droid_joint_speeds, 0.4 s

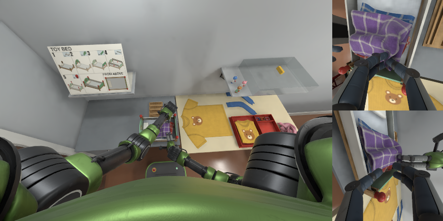R joints -53 -23 95 -15 -55 55, 361 -35 143, 86 11 -49, 49 -2 87, 22, tips 0 -20 145, 12 19 146, -12 19 147. L joints -34 21 56 -21 -59 -139, 499 -37 130, -25 8 -96, 97 2 -25, 0, tips 0 4 147, 12 -7 148, -12 -8 147. Torso joints 836. Base. Camera 97 -5 1063, 47 -3 -88, -6 -100 0

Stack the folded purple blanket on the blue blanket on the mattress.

[-0.21, -0.07, 0.07, -0.06, -0.05, 0.23, 0.83, 0.000, 0.003, 0.000, 0.000, 0.000, 0.000, 0.000, 0.000, 0.000, 0.00, 0.00, 0.00, 0.00, 0.00, 0.00, 1.00, 0.000, 0.000, 0.000, 0.000, 0.000, 0.000, 0.000, 0.000, 0.000, 0.000, 0.000, 0.000, 0.000]
